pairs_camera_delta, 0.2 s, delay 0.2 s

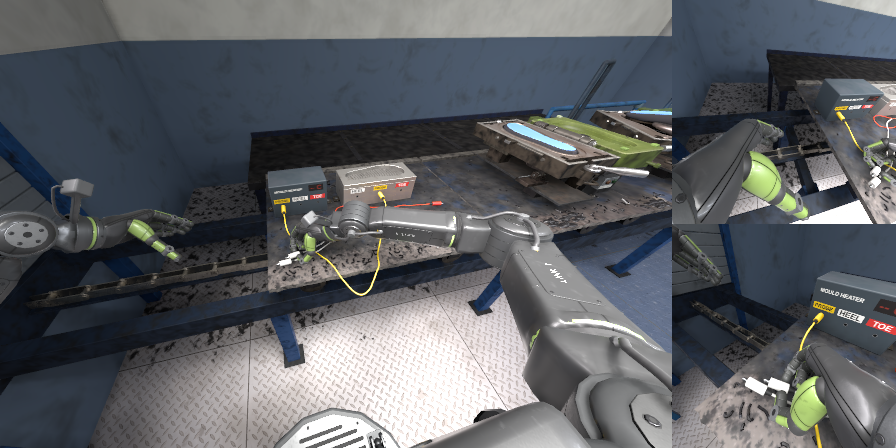R -111 88 616, -45 82 36, -52 -57 64, 6, tips 18 29 105, 19 57 108, 6 44 74, -10 40 66, -22 39 59. L -357 35 518, 66 46 59, 29 57 -77, 96, tips 15 12 123, 21 -106 124, 4 -106 125, -13 -107 122, -28 -104 102. Base. Camera 474, 0 -75 -67

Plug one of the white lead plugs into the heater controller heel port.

R: position x=+1 y=-14 z=-8 rotation rx=-2.0 ry=+3.8 rz=+4.0 grip=-5 thumb thumb_x=-1 thumb_y=+4 thumb_z=+0 index index_x=+1 index_y=-7 index_z=-3 middle middle_x=+0 middle_y=+0 middle_z=-1 ring ring_x=+0 ring_y=+0 ring_z=-1 little little_x=+1 little_y=+0 little_z=-1 | L: position x=+0 y=+0 z=+0 | base forward=+0 left=+0 turn_left=+0.0
